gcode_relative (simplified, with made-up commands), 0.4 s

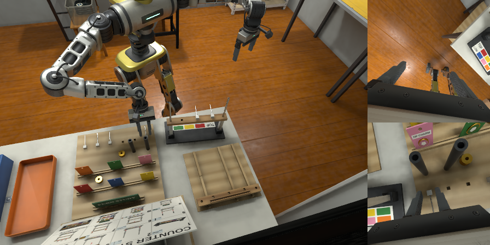R 389 -294 61, 36 -21 -91, -51 -86 0, 32. L 444 278 253, 0 0 -100, 0 -100 0, 110. Base. Camera 872 -522 898, -40 40 -83, 67 74 3

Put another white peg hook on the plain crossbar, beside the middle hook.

T1 G91 G1 X-0.2 Y0.6 Z-22.1 A-0.5 B-0.5 C0.5 S32.0
